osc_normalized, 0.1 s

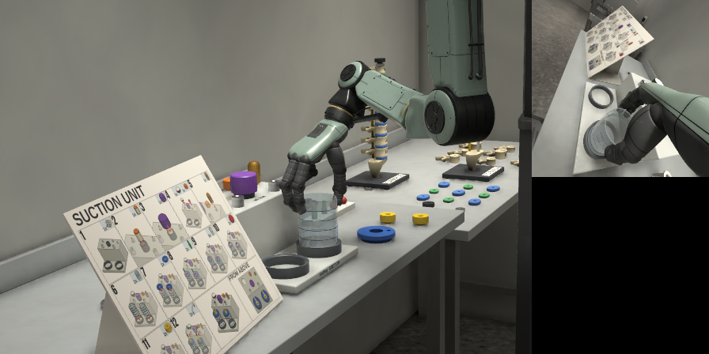R 348 -100 126, 0 1 -100, 64 77 1, 73, tips 19 10 148, 30 103 150, 8 103 150, -13 51 67. Base. Camera -186 1564 568, 35 -91 -22, -93 -35 -4

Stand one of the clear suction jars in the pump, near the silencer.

[0.000, -0.001, -0.006, 0.000, 0.000, 0.000, -0.02, 0.000, 0.000, 0.000, 0.000, 0.000, 0.000, 0.000, 0.000, 0.000, 0.000, 0.000, 0.000, 0.000, 0.000, 0.000]
